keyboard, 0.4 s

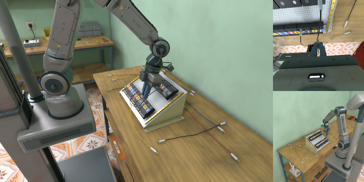R 44 407 587, -22 97 -9, 43 1 -90, 8. Base. Camera 564, 1 55 84, 100 -1 0

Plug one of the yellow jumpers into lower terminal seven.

> d9 f28 w16 x8
